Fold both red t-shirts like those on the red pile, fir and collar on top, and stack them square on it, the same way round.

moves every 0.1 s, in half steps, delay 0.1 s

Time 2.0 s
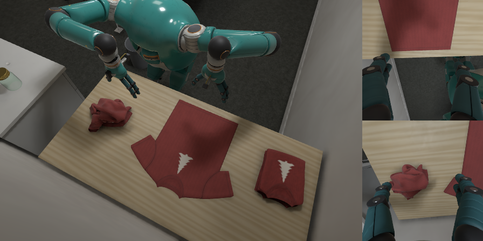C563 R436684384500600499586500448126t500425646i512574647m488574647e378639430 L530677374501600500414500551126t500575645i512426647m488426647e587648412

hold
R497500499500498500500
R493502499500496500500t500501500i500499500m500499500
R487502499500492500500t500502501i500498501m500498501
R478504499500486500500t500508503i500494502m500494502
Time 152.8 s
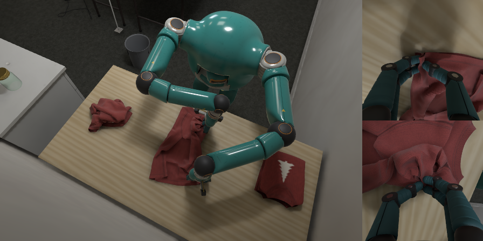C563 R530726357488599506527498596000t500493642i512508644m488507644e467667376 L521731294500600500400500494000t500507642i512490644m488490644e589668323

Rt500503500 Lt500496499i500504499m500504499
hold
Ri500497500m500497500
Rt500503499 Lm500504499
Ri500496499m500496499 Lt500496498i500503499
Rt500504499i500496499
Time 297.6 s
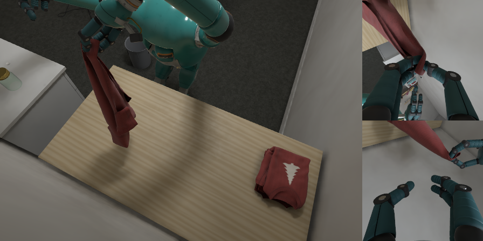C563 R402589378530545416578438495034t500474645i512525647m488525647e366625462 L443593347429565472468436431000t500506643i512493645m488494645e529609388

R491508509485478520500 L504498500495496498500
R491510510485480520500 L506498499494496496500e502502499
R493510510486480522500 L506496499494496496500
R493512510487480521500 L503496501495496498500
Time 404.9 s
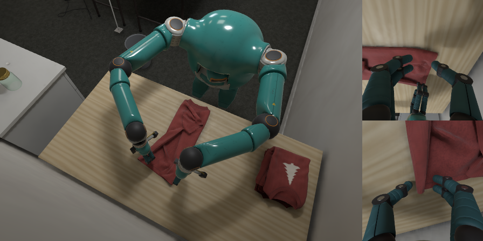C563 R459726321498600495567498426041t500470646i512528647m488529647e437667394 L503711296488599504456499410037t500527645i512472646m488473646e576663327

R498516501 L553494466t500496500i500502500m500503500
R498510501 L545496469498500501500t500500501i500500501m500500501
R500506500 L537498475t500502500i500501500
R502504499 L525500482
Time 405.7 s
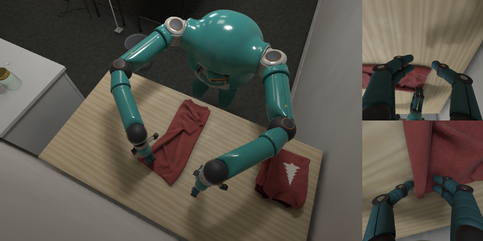C563 R459729321498600495567498426041t500470646i512528647m488529647e437670394 L518709286486599503457497410037t500527645i512474646m488474647e588662325

L500500500
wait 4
R498502501t500502499i500498499m500499499
Rt500506499i500495499m500496499
R500502500t500505500i500495500m500495500
hold
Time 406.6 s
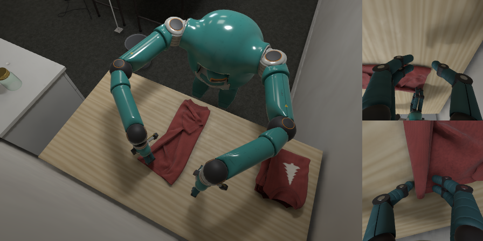C563 R459730321498600495567498426036t500474645i512526646m488527646e437670395 L518709286486599503457497410037t500528645i512474646m488474647e588662325

Rt500501500i500499500m500499500
Rt500506498i500495499m500496499
Rt500510497i500493498m500493498
Rt500509497i500493498
Rt500508498i500494499m500494499
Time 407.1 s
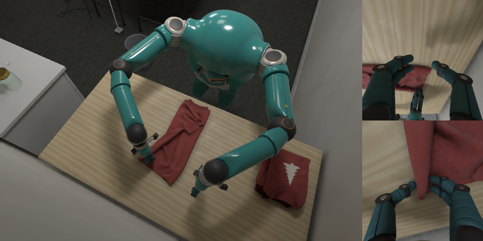C563 R459730321498600495567498426023t500480644i512520646m488521646e437670394 L518709286486599503457497410037t500528645i512474646m488474647e588662325

Rt500505499i500495499m500495499
Rt500504499i500495499
Rt500504500m500496500
Ri500496500
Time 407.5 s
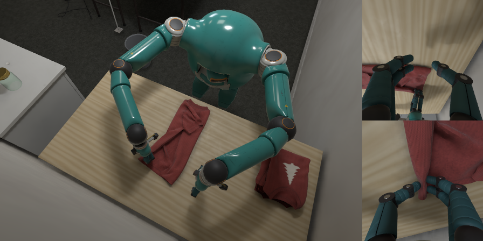C563 R459730321498600495567498426008t500489642i512513644m488515644e437670394 L518709286486599503457497410037t500528645i512474646m488474647e588662325

R498500501t500503500m500497500
Rt500503500i500497500m500497500
Rt500503499i500497499m500496499
Rt500503499i500496499
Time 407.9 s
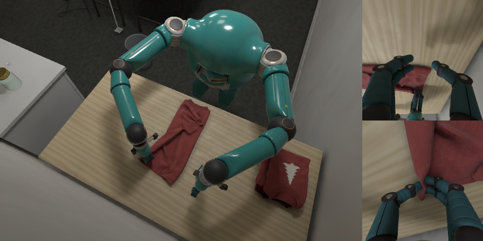C563 R458730321498600495567498426002t500492642i512510644m488512644e437670395 L518709286486599503457497410037t500528645i512474646m488474647e588662325

Rt500503499m500497499
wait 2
Rt500503499m500498500
Ri500496499
hold
Rt500504499m500497499
hold
Ri500496499
hold
Ri500495499
Rt500504498m500496499
hold
R500500500501500502500t500505498i500495498
R500498500
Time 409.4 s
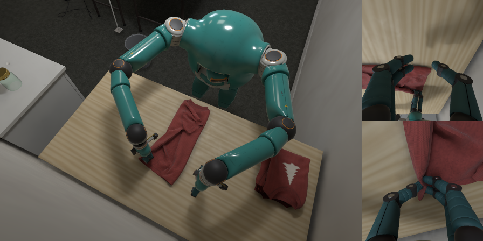C563 R458730321498600495567498426000t500493643i512508645m488509644e437670395 L518709286486599503457497410037t500528645i512474646m488474647e588662325

R501494497502498504500
R503486497504494509500
R505482496506492513500
R508484492508492514500e530478478
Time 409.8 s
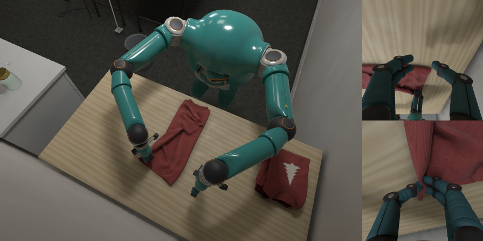C563 R459728321494600497569502428000t500493643i512508645m488509645e439669393 L518709286487599503457497410037t500528645i512474646m488474647e588662325

R508486492509490516500
R511488491509490516500
R511492491509490516500
R512492488509490516500
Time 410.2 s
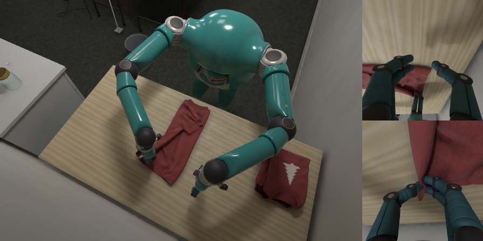C563 R460725319483599502573514433000t500493643i512508645m488508645e446665388 L518709286487599503457497410037t500528645i512474646m488474647e588662325

R512492488509490516500
R515496489511490515500
R515498489511490515500
R515500489509490516500i500495498
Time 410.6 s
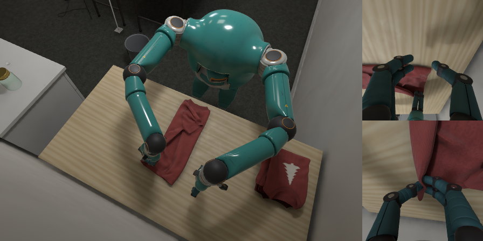C563 R463724317472596508575527440000t500493643i512508645m488508645e455664382 L518709286487599503457497410037t500528645i512474646m488474647e588662325

R517502488509492516500
R517504488511494515500
R517506488511494515500
R517510488511492515500
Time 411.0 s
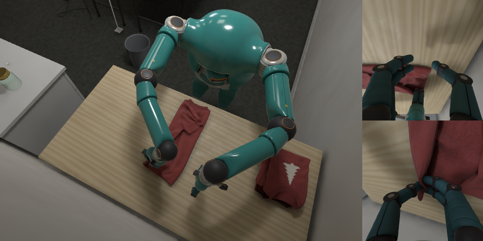C563 R466724314460591514575541448000t500493643i512508645m488508644e467665377 L518709286487599503457497410037t500528645i512474646m488474647e588662325

R517510488512492517500
R515510489509494516500
R514510492508496512500
R508508494505496506500
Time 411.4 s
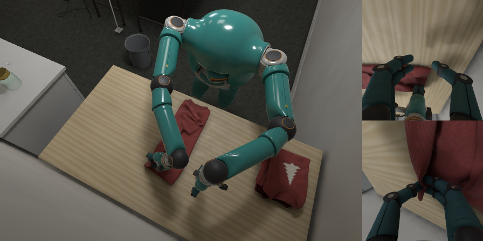C563 R469726312449584518572553455000t500493643i512508645m488508644e483669374 L518709286487599503457497410037t500528645i512474646m488474647e588662325

R505504496502498505500
R502502499
R502502499500500500500
hold
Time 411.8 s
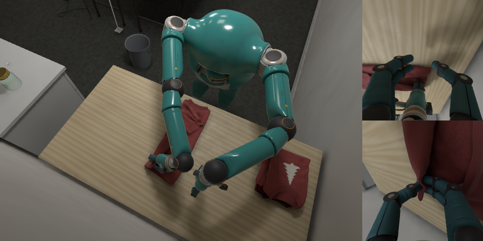C563 R471727311446582520570557458000t500493643i512508645m488508644e492673373 L518709286486599503457497410037t500528645i512474646m488474647e588662325

hold
R504500498499500498500
R505500498498500495500
R507500497496500491500t500503499i500497499m500498500
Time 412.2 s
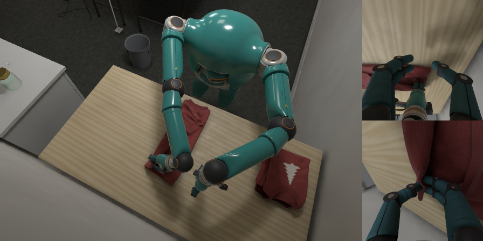C563 R471727311447582520571556458000t500493643i512508645m488508644e493673373 L518709286486599503457497410037t500528645i512474646m488474647e588662325

R506502495494500487500t500496501i500502500m500503501
R510502493493500484500t500492502i500505501m500505502
R511502495493500484500t500490503i500508502m500507502
R509500496492498482500t500492502i500507501m500506501
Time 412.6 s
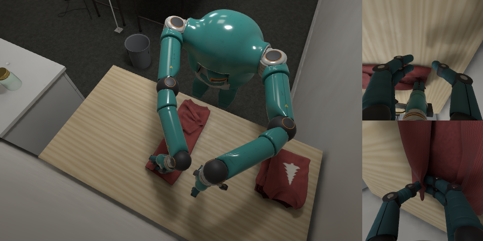C563 R473727310454587516576548456003t500490644i512510645m488510645e486670373 L518709286486599503457497410037t500528645i512474646m488474647e588662325

R507500497492498482500i500505501m500505501
R507500497492498482500t500496500i500504500m500505500
R509502496492498482500i500503500
R506502495492498482500t500495500i500505500m500505500
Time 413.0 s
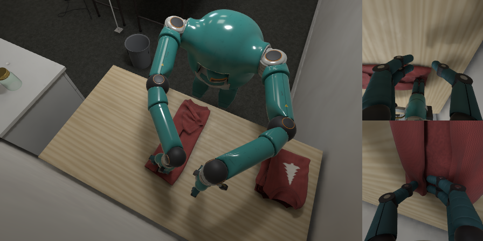C563 R475727309466594510582535454018t500482646i512517647m488517647e476668375 L518709286486599503457497410037t500528645i512474646m488474647e588662325

R507502497492498482500t500497500m500503500
R505502498492498482500t500495500i500505500m500505500e463494510
R504502498492498482500t500497500m500503500
R502502499492498482500t500497500i500504500m500504500
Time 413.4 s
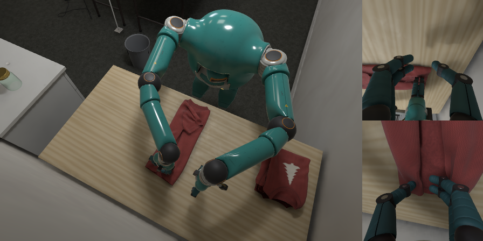C563 R477728308479598504586520454028t500477646i512522647m488522647e468668377 L518709286486599503457497410037t500528645i512474646m488474647e588662325

R502502499491498480500t500498500
R502502499491498480500
R502502499491498480500
R500502500491496480500
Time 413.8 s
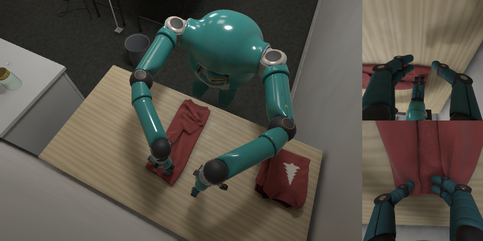C563 R478728308496600496589502455035t500474646i512525647m488525647e457669381 L518709286486599503457497410037t500528645i512474646m488474647e588662325

R499502503492496482500t500499500
R500502500492498486500
R500502500496500491500
R500502500498500496500
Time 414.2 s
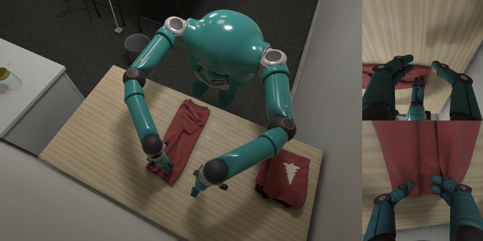C563 R478729307507599490590490457035t500473646i512526647m488525647e452671384 L518709286486599503457497410037t500528645i512474646m488474647e588662325

hold
hold
hold
R500498500500496500500 L498500501
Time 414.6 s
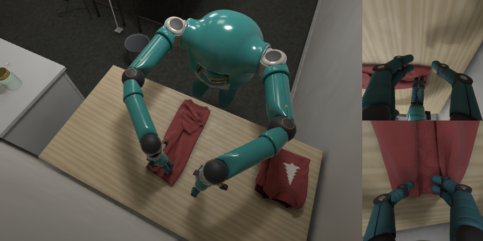C563 R478729307508599490589488457036t500473646i512526647m488525647e451671384 L518709286486599503457497410037t500528645i512474646m488474647e588662325

R500492500500492500500t500500499 L496502500
R498482501503484501500 L492502501
R498474501503478503500 L488504503
R498480501501472502500 L485506505
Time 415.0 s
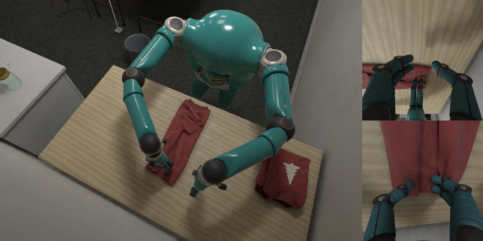C563 R478726308508599492593489465035t500473645i512526647m488525647e451670384 L517709287486599503457497410037t500528645i512474646m488474647e587662325

R495492502499468503500t500500501 L482508504
R492498501498466501500 L482508504
R494496501498464501500 L480508504499500498500
R494496501500466500500e504492498 L480508504
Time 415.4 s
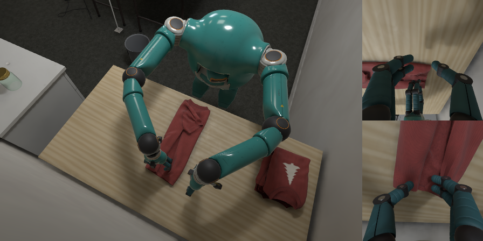C563 R477724308509599493599490489036t500473646i512526647m488525647e452669384 L513711287487599503457497410037t500528645i512474646m488474647e584663325

R494498501500466500500 L481508506499500498500
R493498499498466501500 L481508506
R493498499498466501500 L480508504499500498500
R491498500498466501500 L478510505
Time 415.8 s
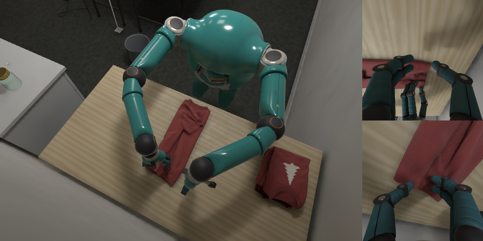C563 R475723308510599495598491515036t500473646i512526647m488525647e453669383 L509713288488599503457497410037t500528645i512474646m488474647e579664326

R491498500500466500500 L478510505499500498500
R493498499500466500500 L478510505
R493498499498466501500 L478510505499500498500
R490498498498466501500 L478510505
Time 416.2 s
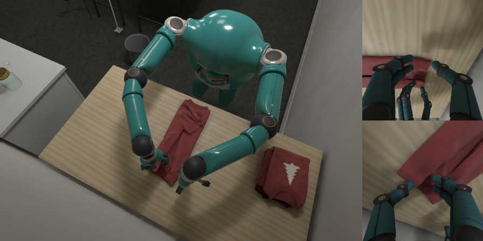C563 R473723308511599498590491543036t500473646i512526647m488525647e454669383 L503715290490599502457497410037t500528645i512474646m488474647e572665328

R490498498498466501500 L476510506499500498500
R490498498498466501500 L476510506
R490500498498466501500 L476510506
R490500498500466500500 L476512506499500498500
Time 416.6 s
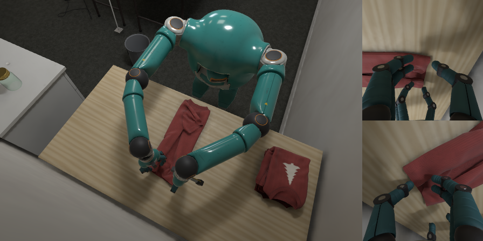C563 R471723308511599499578492562036t500473646i512526647m488525647e455669382 L499717291491600502456497410037t500528645i512474646m488474647e568665330

R490500498501464502500 L476512506
R488500497499464503500 L475512507499500498500
R488500497498466501500 L475514507
R490500498498470501500 L477512508499500498500
